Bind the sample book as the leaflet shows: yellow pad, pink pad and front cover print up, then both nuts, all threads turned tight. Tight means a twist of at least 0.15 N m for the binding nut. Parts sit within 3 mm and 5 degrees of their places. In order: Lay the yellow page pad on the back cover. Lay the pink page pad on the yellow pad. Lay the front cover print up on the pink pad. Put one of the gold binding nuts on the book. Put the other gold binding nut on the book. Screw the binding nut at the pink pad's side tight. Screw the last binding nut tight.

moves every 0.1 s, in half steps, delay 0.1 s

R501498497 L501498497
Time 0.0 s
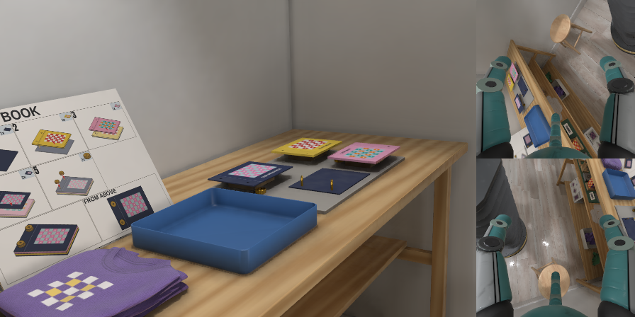C515 R710537502437568463459511590142t500418647i571541647m429541647e799543515 L616535420531568567559542430142t500582647i571459647m429459647e654468413

B502500501
B506499505
B511497510
B517496515
B523495520
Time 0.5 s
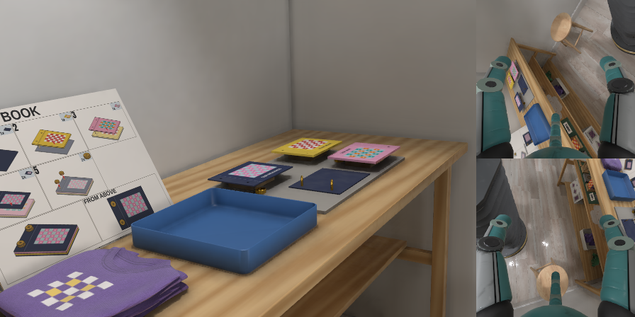C515 R707537504437568462457511590142t500418647i571541647m429541647e797543518 L614535420529568567560542432142t500582647i571459647m429459647e653468414

R497498499 B529494525
B534493529
B539492533
B543492537
B547491541
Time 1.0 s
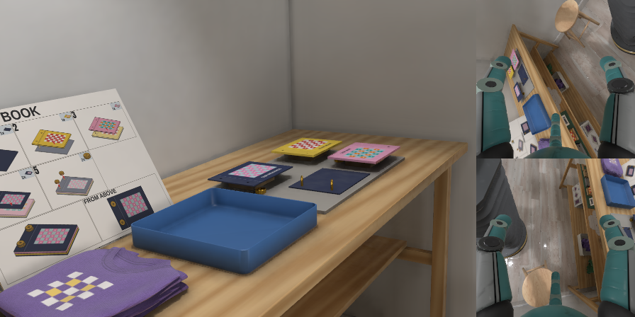C515 R686537516442568455448511585142t500418647i571541647m429541647e776543538 L603535424522568570567542438142t500582647i571459647m429459647e643468420

B551491544
B554490547
B557490549
B559489550
B560489551
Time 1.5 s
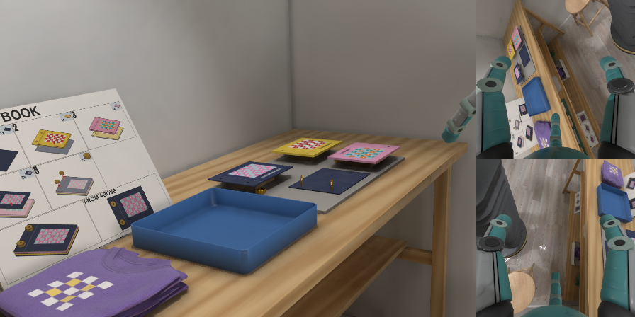C515 R650537530450568446434511575142t500418647i571541647m429541647e736543566 L584535425510568573576542450142t500582647i571459647m429459647e625468428

B560489552
B560489552
B560489552
B559489551
B557490549
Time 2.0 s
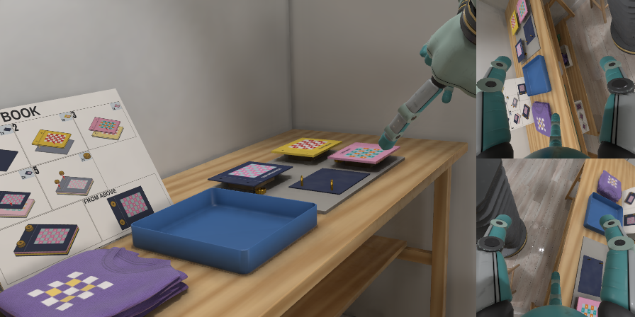C515 R608537539461568438421511561142t500418647i571541647m429541647e686543590 L563535423496568573584542466142t500582647i571459647m429459647e602468434

B555490547
B553490545
B549491543
B545492539
B541492535
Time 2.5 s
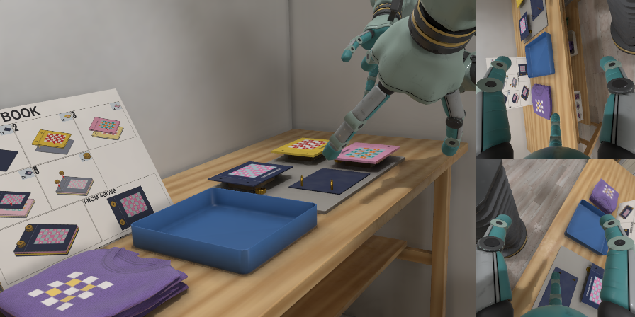C515 R569538540473568432412511547142t500418647i571541647m429541647e637543604 L544535418484568571589541480142t500582647i571459647m429459647e581468435

B536492531
B531493527
B526495523
B521496518
B515497513
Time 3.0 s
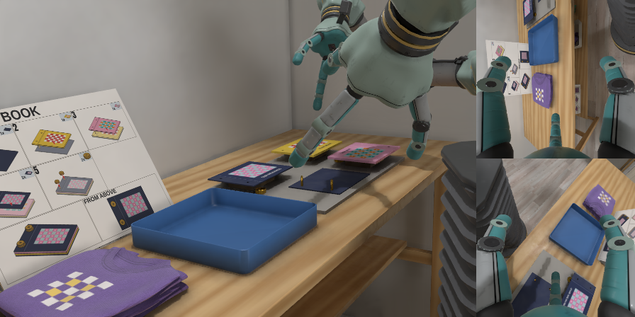C515 R548538537479568430408511538142t500418647i571541647m429541647e604543608 L535535414477568570590541489142t500582647i571459647m429459647e568468434

B508498507
hold
hold
hold
hold
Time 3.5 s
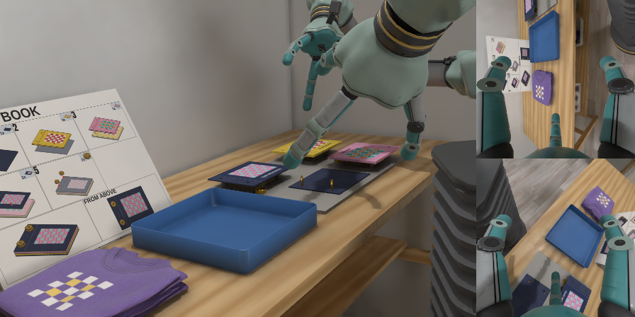C515 R543537536481568429407511536142t500418647i571541647m429541647e597543608 L533535413476568569591542491142t500582647i571459647m429459647e565468434

hold
Rt500502499i509505495m491505495
Rt500512503i510506494m490506494 L503498498
Rt500532508
Rt500532506
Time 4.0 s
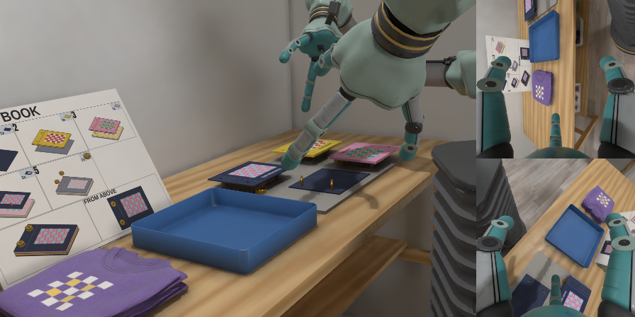C515 R542537536481568429407511536142t500425648i578545643m422545643e597543608 L532535413476568569591541491142t500582647i571459647m429459647e565468434

Rt500532503i502501499m498501499
Rt500519500
Rt500514499
Rt500510498
Rt500507498
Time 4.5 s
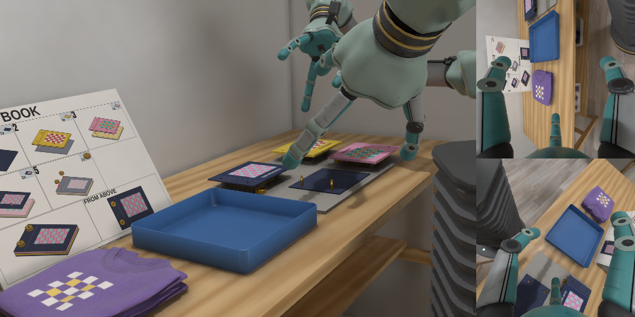C515 R542537536481568429407511536134t500463653i581547641m419547641e597543608 L532535413476568569591541491142t500582647i571459647m429459647e565468434

Rt500506497
Rt500506497
Rt500506497
Rt500507496
Rt500506496
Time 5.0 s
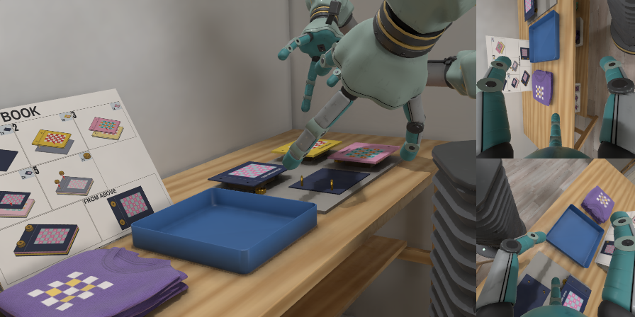C515 R542537536481568429407511536126t500475648i581547641m419547641e597543608 L532535413476568569591541491142t500582647i571459647m429459647e565468434

hold
R505496497
R505494497
hold
Rt500499501
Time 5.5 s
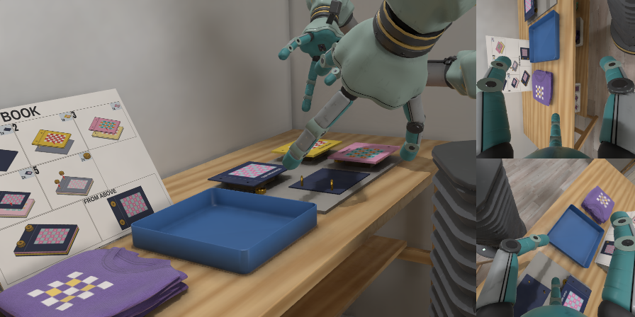C515 R543537536481568429407511536123t500480645i581547641m419547641e597543608 L532535413476568569591541491142t500582647i571459647m429459647e565468434

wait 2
R506498520509506496500
R508498545518514495500
R514498575529524490500
R516500593536530488500
R517504606537536487500
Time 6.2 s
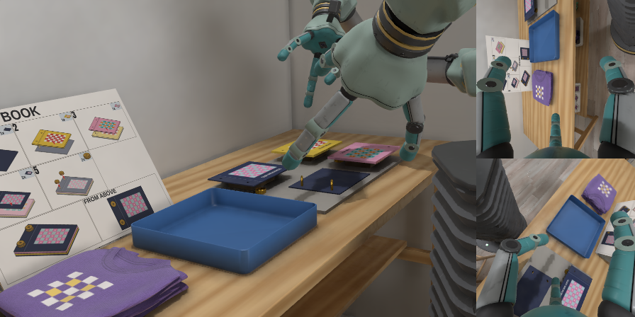C515 R544537543478575437410510543123t500479646i581547641m419547641e600539610 L532535413476568569591541491142t500582647i571459647m429459647e565468434

R516506614540540488500
R515510617538544489500
R513510618537546490500
R512514617533548492500
R512518617530550495500
